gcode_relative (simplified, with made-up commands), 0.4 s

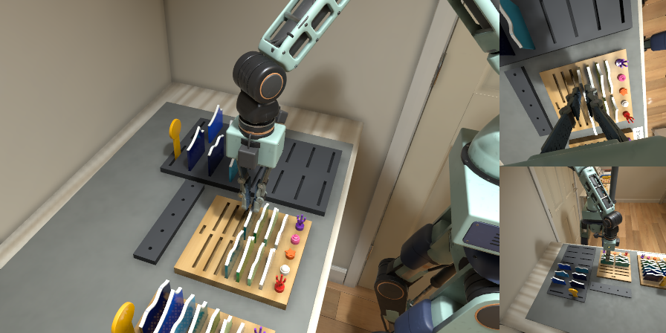R 476 160 103, 0 1 -100, -100 -1 0, 12. Base. Camera 308 710 688, 23 -72 -65, -94 -34 4

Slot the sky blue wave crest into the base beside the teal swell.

G91 G1 X15.3 Y-27.0 Z28.5
